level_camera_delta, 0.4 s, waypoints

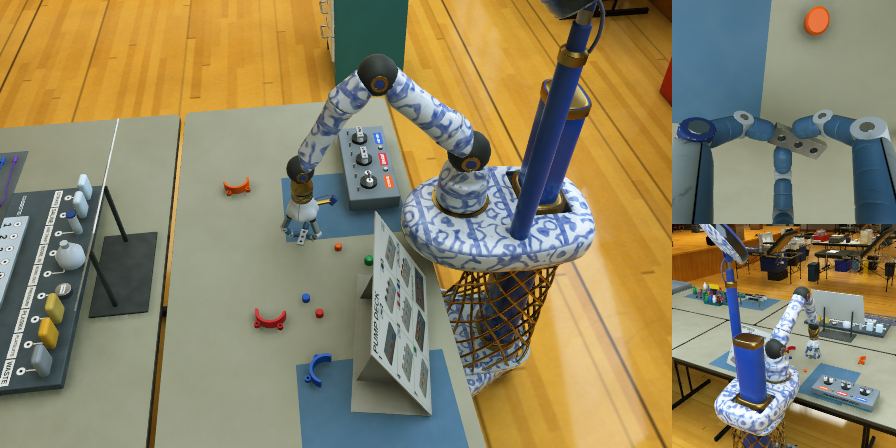R -112 1305 1191, -2 100 -1, -23 -2 -97, 21, tips 0 -18 131, 16 8 133, -17 8 133. Base. Camera 2166, -1 73 69, 100 1 0

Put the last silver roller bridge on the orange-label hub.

R597475617501478499486t500502499i490498494m510498495 B500500500
